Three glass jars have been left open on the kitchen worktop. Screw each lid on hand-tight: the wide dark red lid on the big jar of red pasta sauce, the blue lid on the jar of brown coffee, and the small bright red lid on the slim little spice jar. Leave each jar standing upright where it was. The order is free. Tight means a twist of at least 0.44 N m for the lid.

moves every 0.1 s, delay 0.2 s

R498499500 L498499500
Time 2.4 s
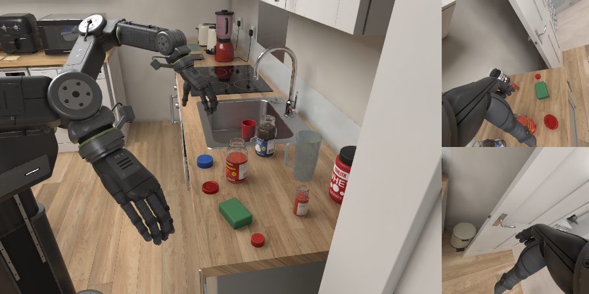C530 R467585342500600500581500441080t513490603i518589604m503590605r489590602l476588586e377537326 L480592466500600500419500559081t513510603i518411604m503410605r489410602l476412586e397548517

hold
Li501500500r500509501l500502501
Lm501500500r500536496l502520506
Li502500500m502500500r502554473l505545497
Lr502544457l506551473
Lr502520462l503532461
Ll502510471
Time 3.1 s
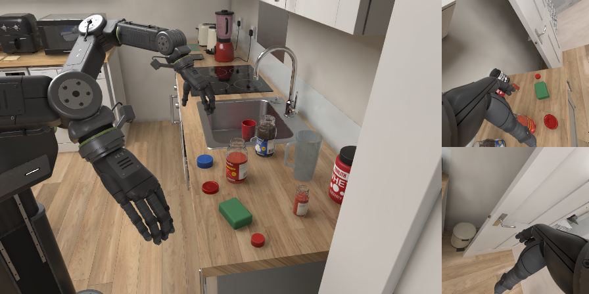C530 R467585342500600500581500441080t513490603i518589604m503590605r489590602l476588586e377537326 L480592466500600500419500559081t513510603i519411604m505410605r490458587l479447589e397548517

Ll500500486
Lr500499496
Rt500499500i500502500 Lr500500498l500500498
Rt500493497i500508496m500505498r500502499 Ll500500499
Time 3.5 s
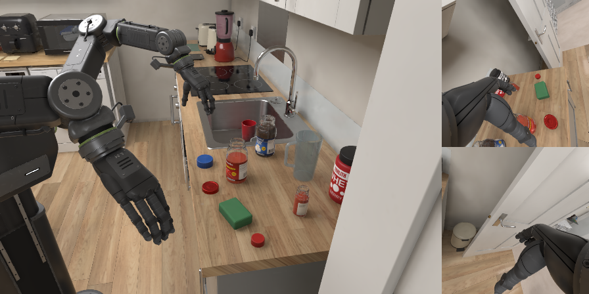C530 R467585342500600500581500441080t513490603i518589604m503590605r489590602l476588586e377537326 L480592466500600500419500559081t513511603i520411604m505410605r491467558l482468552e397548517

Rt499487493i500513493m500512493r500508496l500504497 Lr500499499
Rt500483489i500518488m500514491r500512493l499510493 Lr500499499
Rt499486489i500516488m500513490r500518488l498515486
Ri500511490m500510492r500513490l498513488
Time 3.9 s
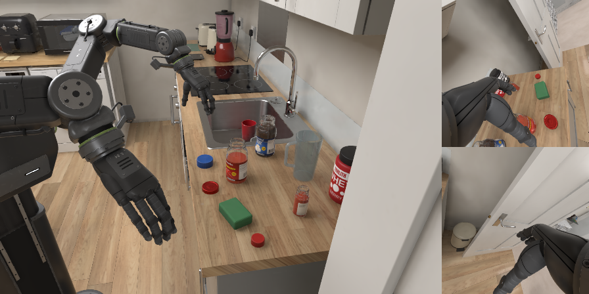C530 R467585342500600500581500441080t512477597i518599600m503600599r489597599l476591584e377537326 L480592466500600500419500559081t513511603i520411604m505410605r492466556l482468550e397548517

Rt499496496i500505494m500507494r500508493
Rt500498498m500504497r500503497
Rt501499499i500501499l499503496
R498501500501500500500l499503496
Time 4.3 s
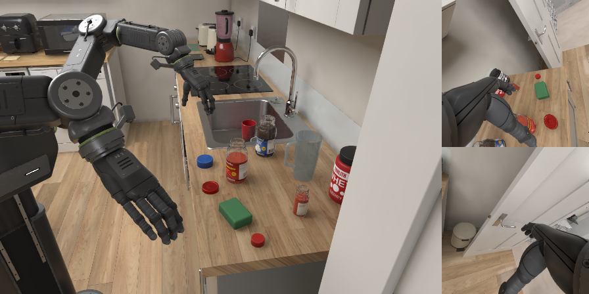C530 R467585342500600500581500441080t511469590i518610590m503610591r489610589l475602573e377537326 L480592466500600500419500559081t513511603i520411604m505410605r492466556l482468550e397548517

R497505503504501501500
R495511508509502502500
R492520515516504505500e504509495
R489527523523506508500e506513492
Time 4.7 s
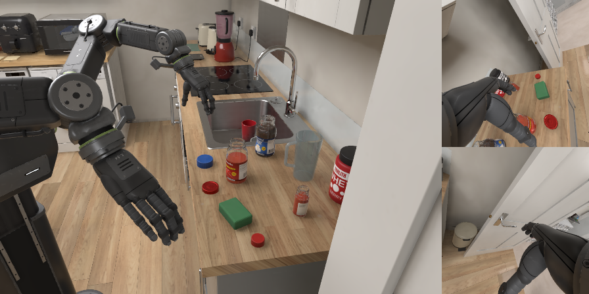C530 R467586342499600503580502441080t512469589i518610590m503611591r489611588l474604571e378538325 L480592466500600500419500559081t513511603i520411604m505410605r492466556l482468550e397548517

R485534532530509511500e507518490
R481536540537512514500e508523487
R477536548543516518500e508529484
R474531554548519523500l500501499e508533482
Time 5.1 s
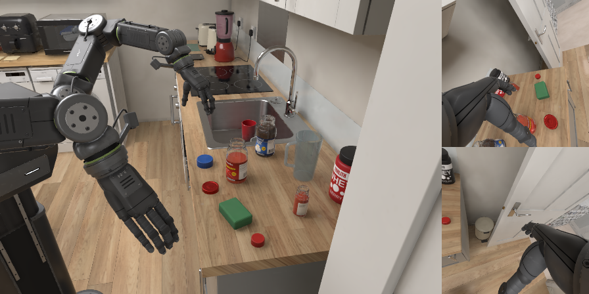C530 R463597354490593536573531439080t512469589i518610590m503611591r489611588l474605570e380543322 L480592466500600500419500559081t513511603i520411604m505410605r492466556l482468550e397549517

R472524558553523529500e509538481
R471514559556526535500e507543480
R473503557559528541500e505547480
R477491551560529548500e503553480
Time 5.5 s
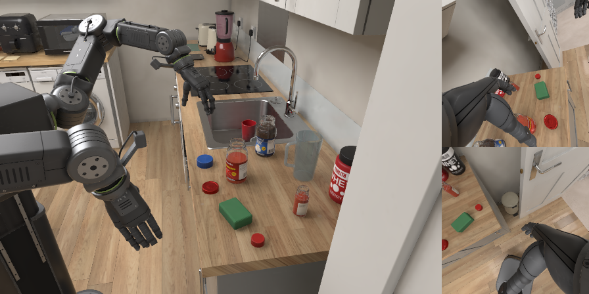C530 R454605375484552584541581458080t512469589i518610590m503611591r489611588l474605570e382555315 L480592466500600500419500559081t513511603i520411604m505410605r492466556l482468550e397548517

R483480541562529555500e499555480
R489471528564527562500e495561480
R493466511566524568500e489567479
R497465494568518573500e483572481
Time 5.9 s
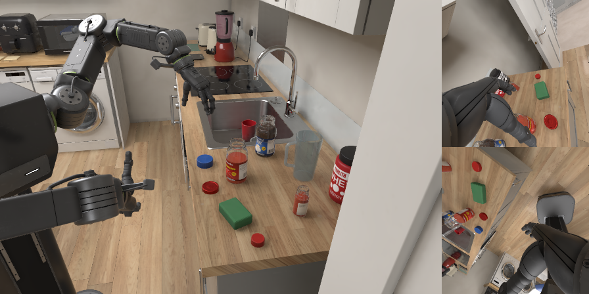C530 R449599390504487599488598513080t512469589i518610590m503611591r489611588l474606569e383567310 L480592466500600500419500559081t513511603i520411604m505410605r492466556l482468550e397548517

R500470475569512575500e474575482
R504480459571506576500e467574485
R506494446572500575500e460571488
R506510439573494573500
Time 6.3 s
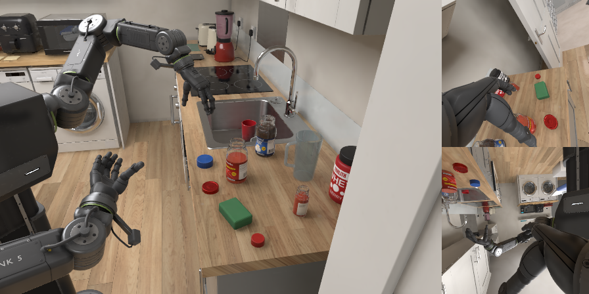C530 R450587387557445562440524576080t512469589i518610590m503611591r489611588l474606569e377590303 L480592466500600500419500559081t513511603i520411604m505410605r492466556l482468550e397548517

R503525437573490569500
R498538440572488563500
R493548446571486557500
R487555454570486551500
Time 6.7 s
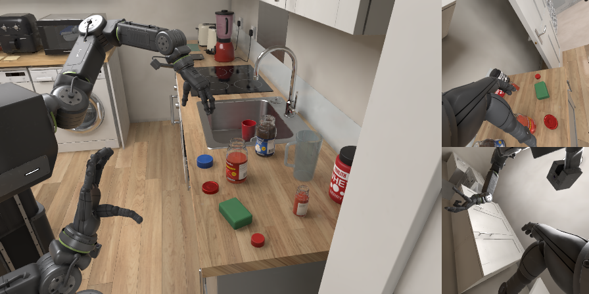C530 R454591366592475529464418545080t512469589i518610590m503611591r489611588l474606569e363612300 L480592466500600500419500559081t513511603i520411604m505410605r492466556l482468550e397549517

R482557462568486546500
R477556471564488541500e450526507
R474552479560489535500e453521508
R473548486555491531500e456517508
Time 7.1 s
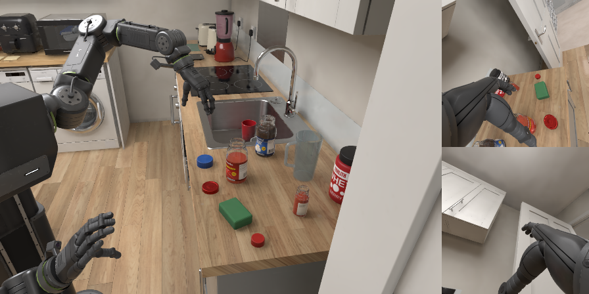C530 R449612350591508541526413458080t512469589i518610590m503611591r489611588l474606569e341628302 L480592466500600500419500559081t513511603i520411604m505410605r492466556l482468550e397549517

R473541492550493526500e461512508
R475534496543494522500e467508507
R477528499536496518500e472505505
R481522500529497514500e478503504
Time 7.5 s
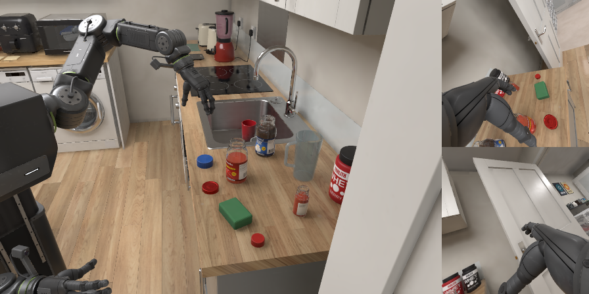C530 R441626347584507554552459424080t512469589i518610590m503611591r489611588l474606569e330633304 L480592466500600500419500559081t513511603i520411604m505410605r492466556l482468550e397549517

R484516501522498510500e483501503
R489509501514498506500e489500502
R494505501508499503500
hold
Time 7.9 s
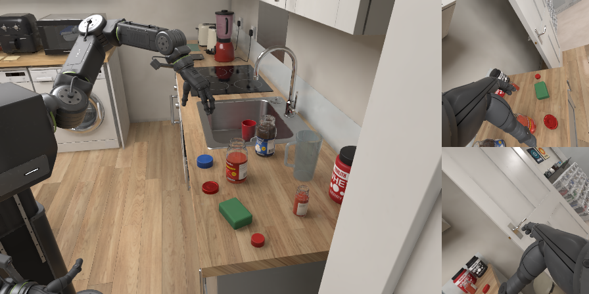C530 R435633347581501558558495419080t512469589i518610590m503611591r489611588l474606569e321634306 L480592466500600500419500559081t513511603i520411604m505410605r492466556l482468550e397548517

R499500499
hold
hold
hold
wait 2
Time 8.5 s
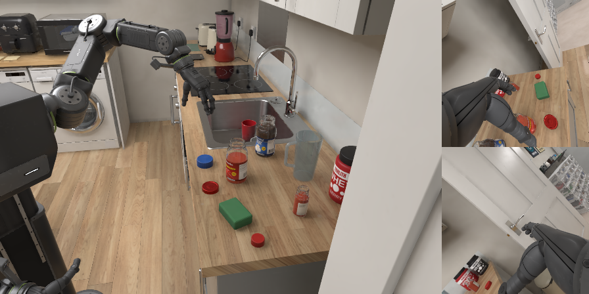C530 R434634347581500559559500419080t512469589i518610590m503611591r489611588l474606569e320634306 L480592466500600500419500559081t513511603i520411604m505410605r492466556l482468550e397548517

R498499500
R497499500
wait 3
L501512499500496500500t500499500i500502501m500501500
L504527499500492500500t500497501i500504501
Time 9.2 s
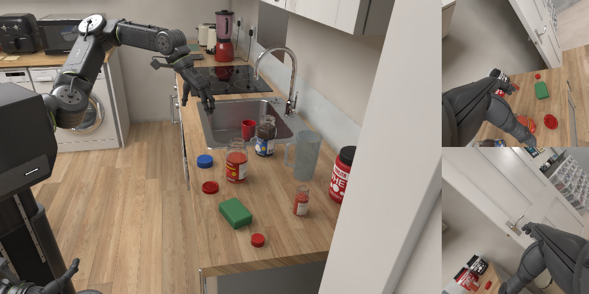C530 R434634347581500559559500419080t512469589i518610590m503611591r489611588l474606569e320634306 L480592466500600500419500559081t513511603i520411604m505410605r492466556l482468550e397548517

L507545499500486500500t500491503i500507502m500505501r500500498l501499499
L508556499500483499500t500499500i500501500m500502500r500500499l501500500e516484489
L509563498500481499500t500501500i500498500r500500501e526486488
L508565497500480499500r500500501e535493489
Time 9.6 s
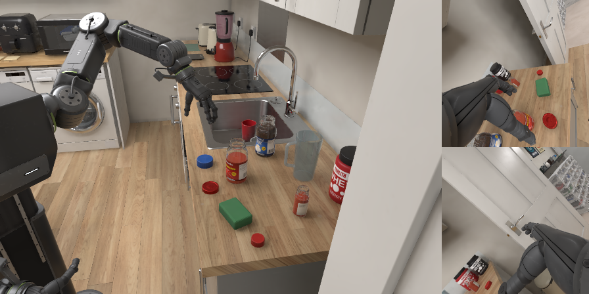C530 R434634347581500559559500419080t512469589i518610590m503611591r489611588l474606569e319634306 L482602466499600500413499550078t513505605i520416606m505413606r492466555l482467550e398546515

L508566497500480500500e541510496
L508565497500480500500e542528504
L509563497500481499500e540543510
L508558498500482498500
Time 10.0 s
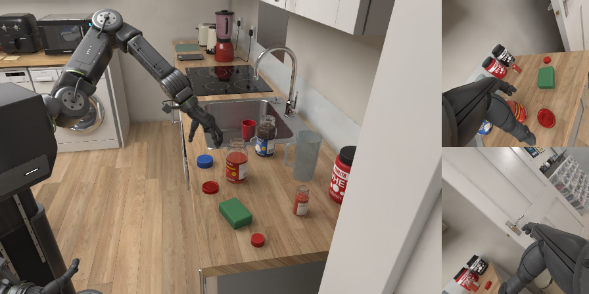C530 R434634347581500559559500419080t512469589i518610590m503611591r489611588l474606569e320634306 L485627465498600500403498526081t513508604i520413605m505413605r492466556l482468550e413547513

L507549498500485498500
L504539498500488498500
L502528498501491499500
R499499499500500500500 L500521499501494499500
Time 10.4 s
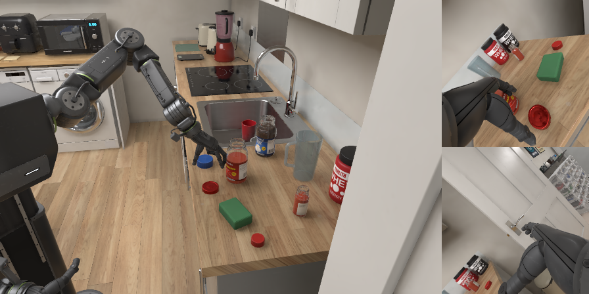C530 R434634348581500559559500419080t512469589i518610590m503611591r489611588l474606569e319634306 L488645464500600499400500507081t513508604i520413605m505413605r492466556l482468550e423561515

L500515500
R499499500 L499511500
hold
hold
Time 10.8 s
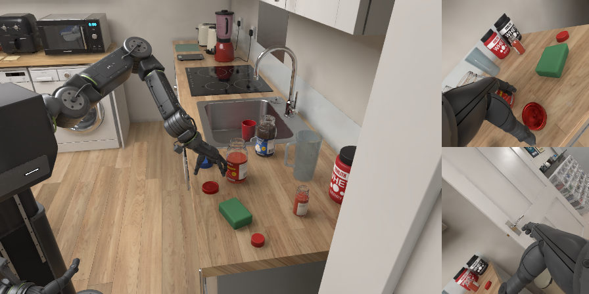C530 R434634347581500559559500419080t512469589i518610590m503611591r489611588l474606569e320634306 L489652464500600500400500502081t513508604i520413605m505413605r492466556l482468550e427566515

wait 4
L498499500
hold
hold
L498508499
L498518499
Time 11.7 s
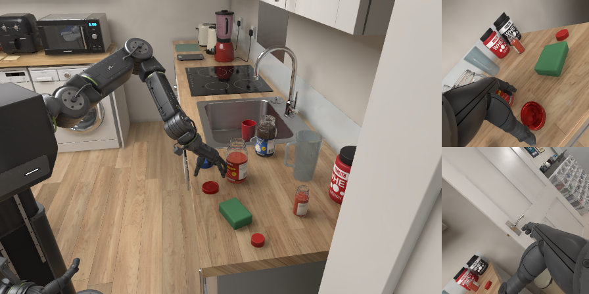C530 R434634347581500559559500419080t512469589i518610590m503611591r489611588l474606569e320634306 L489653464500600500400500502081t513508604i520413605m505413605r492466556l482468550e427566515

L499526499
L499528499
L499525499499499500500
L498520500
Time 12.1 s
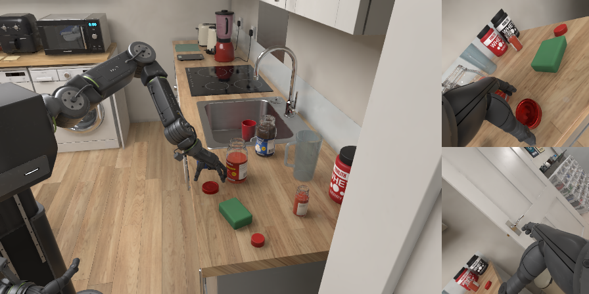C530 R434634347581500559559500419080t512469589i518610590m503611591r489611588l474606569e320634306 L489659464500600500400500502081t513508604i520413605m505413605r492466556l482468550e429569514

L498511500500500500500
L498505500
hold
hold
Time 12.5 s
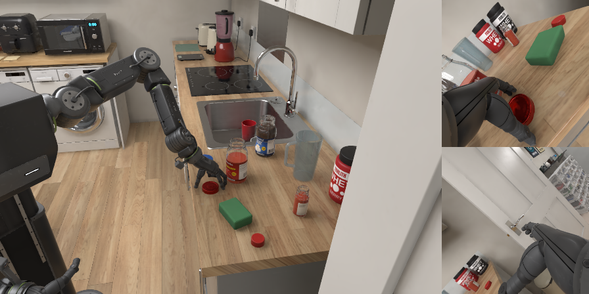C530 R434634347581500559559500419080t512469589i518610590m503611591r489611588l474606569e320634306 L488665464500600500400500502081t513508604i520413605m505413605r492466556l482468550e432574513

hold
Lt500493500i500505500m500506500
Lt500487500i500511500m500511500
Lt500487500i500511500m500512500
Lt500493500m500507500
Lt500490500i500505500m500505500r500500499l500499499
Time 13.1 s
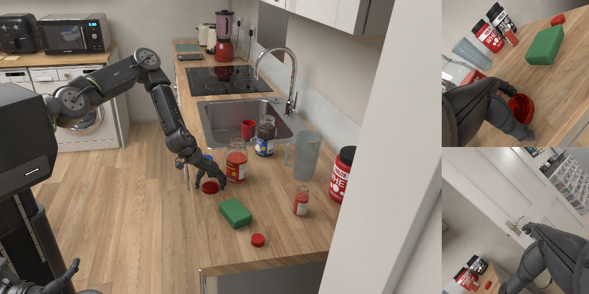C530 R434634347581500559559500419080t512469589i518610590m503611591r489611588l474606569e320634306 L488665464500600500400500502070t513501605i520420606m505419605r492466556l482468550e432574513

Lt501477498i499511500m500511499r500500497l500500498
Lt502465493i499517499m500517497
Lt503466492i499518498m500518496l501500498
L499490499500499500500t502468492m500518496r500500498l501500498
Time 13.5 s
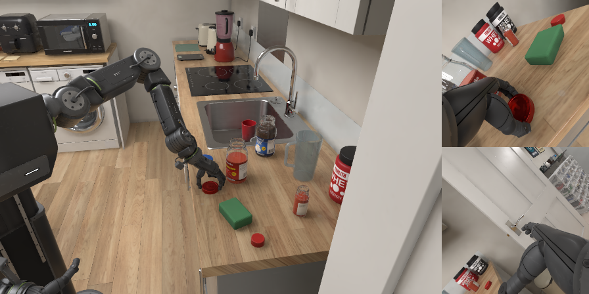C530 R434634347581500559559500419080t512469589i518610590m503611591r489611588l474606569e320634306 L488665464500600500400500502054t513492605i520426605m505426605r492466554l482467549e432574513

L499475500500497500500t502472495i499516499m500516497r500500498
L499456500500495500500t501477496i499512499m500512498r500500498l500500498
L498442500500492500500t501483498i499508500m500509499r500500498l500500498
L498434502500489500500t501488499i499506500m500507499r500500498
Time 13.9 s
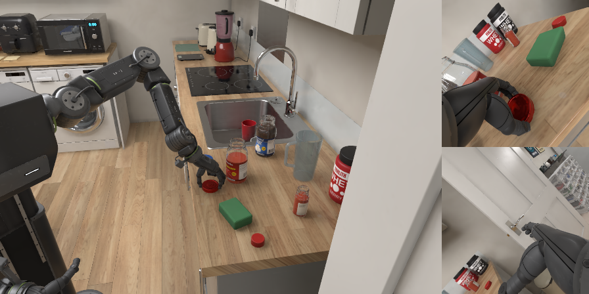C530 R434634347581500559559500419080t512469589i518610590m503611591r489611588l474606569e320634306 L489661464500600500400500500053t513492605i521428605m505426605r492466552l483467547e430570514

L498431505500488500500t501491500i499504500m500505500r500500498l500500498
L498433513500488500500t501493500i499503500m500504500r500499498l500499499
L497436523500488500500t501491500i499504500m500505500r500499499
L502443534500488500500t501485499i499507500m500508499r500499500l500499500
